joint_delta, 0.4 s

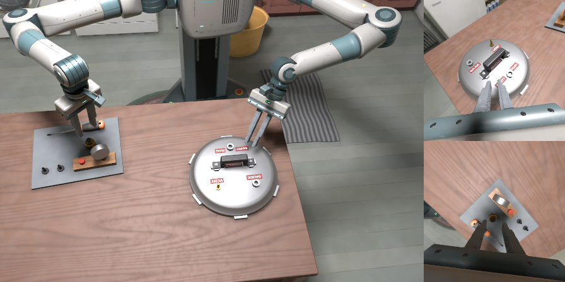R joints 95 78 -81 112 -90 106 -5, 480 -524 133, 0 -12 -99, 61 -79 9, 44. L joints 99 32 -103 119 -116 52 52, 614 -1 83, 41 -44 -80, -73 -69 0, 18. Torso joints 573. Base. Camera 1210 -301 1109, -52 14 -85, 22 97 3

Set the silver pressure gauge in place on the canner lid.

R492469506440528473007500 L500500500500501500500500 B500500500
